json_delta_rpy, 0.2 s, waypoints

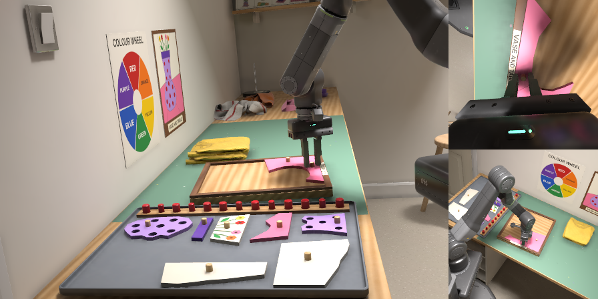R 340 -359 43, 0 0 -100, 100 5 0, 21. Base. Camera 733 960 420, -11 -97 -23, -98 14 -10

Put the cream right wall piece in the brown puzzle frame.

{"arm": {"position": {"x": 0.0, "y": 0.5, "z": 10.2}}}
